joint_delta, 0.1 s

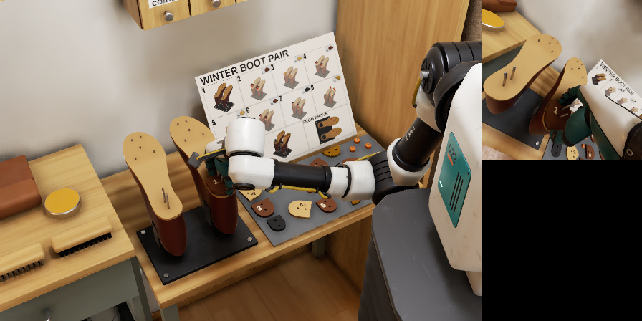R joints 3 17 107 -17 -95 63, 399 -402 945, 0 0 -100, 41 -91 0, 55, tips 15 12 125, 24 82 126, 6 82 125, -10 42 59, -22 41 53. Torso joints 459. Base. Camera 368 581 1912, -1 -73 -68, -100 6 -4

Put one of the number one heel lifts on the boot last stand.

R495499494499510504485t500506500i500497500m500498500r501500501l500500500 B500500500
